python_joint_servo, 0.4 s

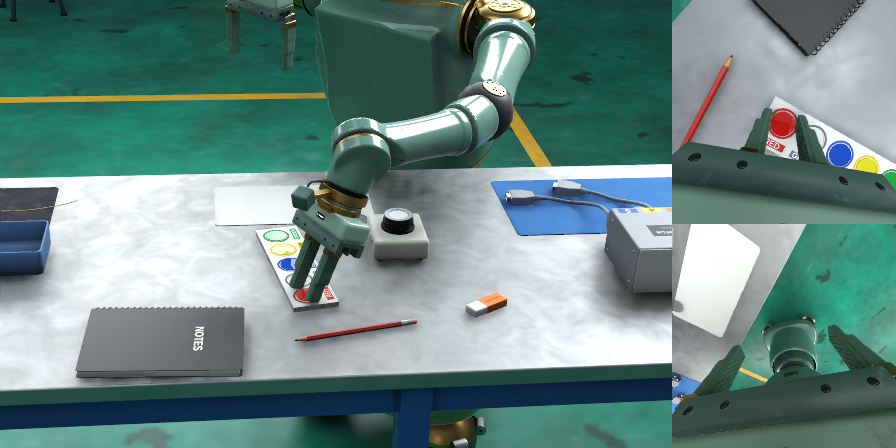R joints 139 19 -93 99 -97 113 -138, 462 -39 200, 0 0 -100, 0 -100 0, 110. L joints 99 31 -68 42 101 -86 17, 776 334 24, 39 -12 -91, -29 -96 0, 31. Torso joints 167. Camera 1820 1204 839, -70 -55 -46, -63 78 3
right.servo_j([2.422, 0.337, -1.622, 1.731, -1.689, 1.981, -2.400])
right.gripper.move(0.110)
left.servo_j([1.727, 0.537, -1.188, 0.739, 1.758, -1.503, 0.294])
left.gripper.move(0.031)
torso.move(0.167)

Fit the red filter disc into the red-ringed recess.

left.servo_j([1.725, 0.536, -1.189, 0.743, 1.756, -1.502, 0.298])
left.gripper.move(0.034)
